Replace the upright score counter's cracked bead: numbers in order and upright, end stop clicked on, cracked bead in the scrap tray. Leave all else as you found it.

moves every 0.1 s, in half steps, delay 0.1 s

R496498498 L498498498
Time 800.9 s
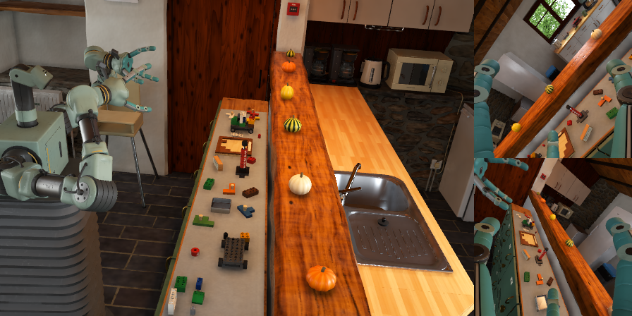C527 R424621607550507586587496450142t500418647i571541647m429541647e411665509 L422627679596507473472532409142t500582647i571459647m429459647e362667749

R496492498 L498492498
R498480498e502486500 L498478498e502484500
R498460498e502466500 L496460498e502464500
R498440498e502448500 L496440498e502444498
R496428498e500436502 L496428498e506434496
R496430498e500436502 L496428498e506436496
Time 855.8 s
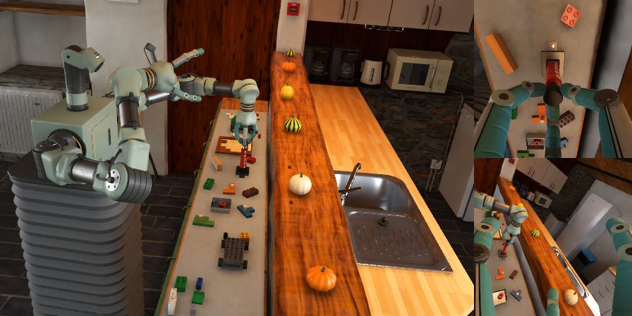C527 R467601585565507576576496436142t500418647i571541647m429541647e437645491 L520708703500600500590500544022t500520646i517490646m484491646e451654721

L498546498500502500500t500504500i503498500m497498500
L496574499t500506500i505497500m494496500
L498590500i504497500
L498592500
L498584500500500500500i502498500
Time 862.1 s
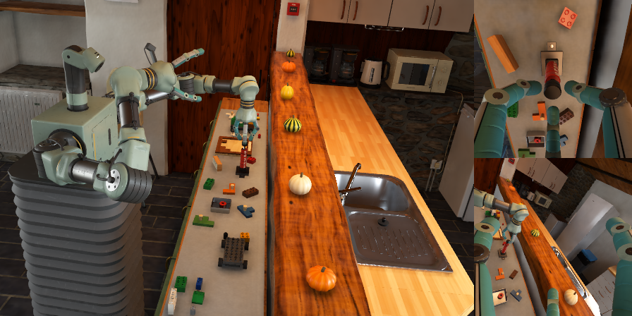C527 R467601585565507576576496435142t500418647i571541647m429541647e437645491 L520702703505600502590495543048t500533646i527484646m471484646e449652723

L483446494514500458500i507496500
L483448492514500456500
L481450493514500454500
L479454491514500454500
L474456489514500454500
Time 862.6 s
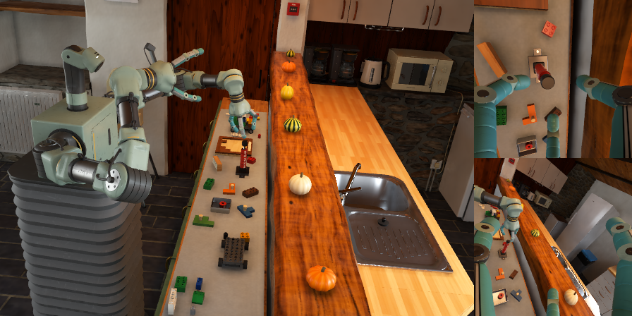C527 R467601585565507576576496436142t500418647i571541647m429541647e437646491 L518693703532594511585466541069t500543646i537479646m463479646e439652732

L470458488514500456500
L468460488516500455500
L466462489516500455500
L464464487516500453500
L464468485514500456500
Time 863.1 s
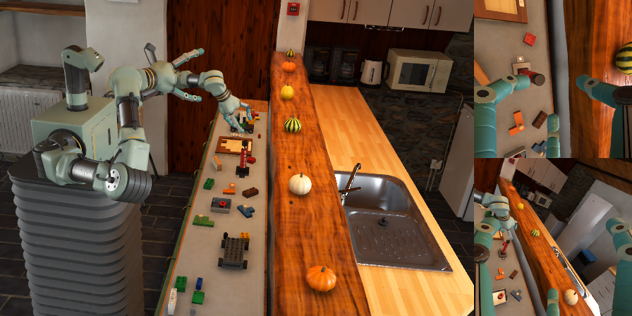C527 R467601585565507576576496436142t500418647i571541647m429541647e437646491 L514685701558579520570439536069t500543646i537479646m463479646e430654738

L464472485513500460500
L472478490508500473500
L483486492
hold
hold
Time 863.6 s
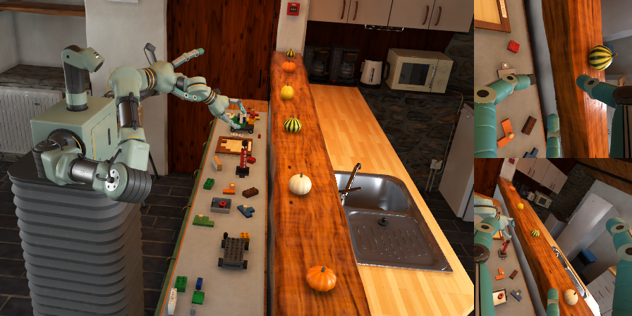C527 R467601585565507576576496436142t500418647i571541647m429541647e437646491 L510681700573564525556423532069t500543646i537479646m463479646e425656740

hold
hold
hold
hold
hold
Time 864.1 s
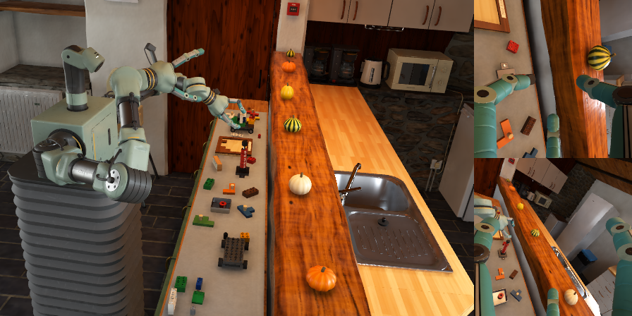C527 R467601585565507576576496436142t500418647i571541647m429541647e437646491 L510681700573563525556423532069t500543646i537479646m463479646e425656740

hold
hold
hold
hold
hold
